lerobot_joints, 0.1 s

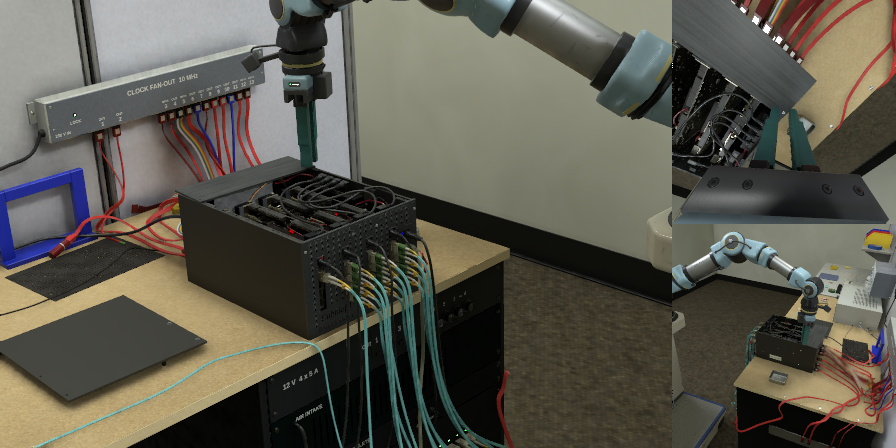R joints 56 53 -46 70 38 71 140, 286 -773 162, 0 0 -100, -87 -49 0, 14. Torso joints 595. Camera 1373 496 720, -62 -69 -37, -73 68 -6
{"j1.pos": 55.8, "j2.pos": 53.5, "j3.pos": -45.6, "j4.pos": 70.1, "j5.pos": 37.6, "j6.pos": 71.0, "j7.pos": 139.7, "grip.pos": 17, "t1.pos": 595.1}

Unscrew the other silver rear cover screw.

{"j1.pos": 54.1, "j2.pos": 54.8, "j3.pos": -49.0, "j4.pos": 70.2, "j5.pos": 40.1, "j6.pos": 71.9, "j7.pos": 156.0, "grip.pos": 17, "t1.pos": 595.1}
